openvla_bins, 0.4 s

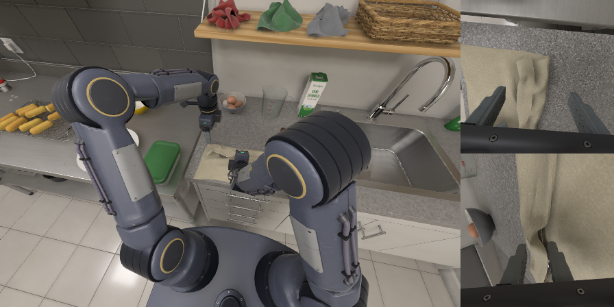R 35 18 717, -3 -29 96, -12 95 29, 27. L -79 -89 707, 0 59 81, 19 -79 58, 82. Base. Head 11 54. Camera 636, 0 -59 -81

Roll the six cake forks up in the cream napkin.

138 127 107 86 114 132 77 128 128 128 128 128 128 191 128 128 128 128 128
